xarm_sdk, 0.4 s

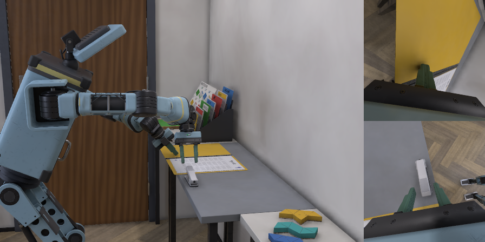R 594 -147 83, -1 -47 -88, -100 0 1, 46. L 589 197 17, 64 1 -77, 77 -1 64, 0. Base. Camera 246 -1896 641, 17 96 -21, 98 -17 1
right.set_servo_cartesian([593.6, -146.8, 82.9, 179.5, -27.9, -89.7])
right.set_gripper_position(357)
left.set_servo_cartesian([588.8, 197.4, 16.7, 140.1, -0.5, 89.9])
left.set_gripper_position(0)
base.move(0.0, 0.0, 0.0)

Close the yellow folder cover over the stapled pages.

right.set_servo_cartesian([594.0, -149.6, 82.2, 179.4, -39.4, -89.3])
left.set_servo_cartesian([582.7, 200.2, 27.1, 139.8, -0.5, 89.9])
left.set_gripper_position(36)
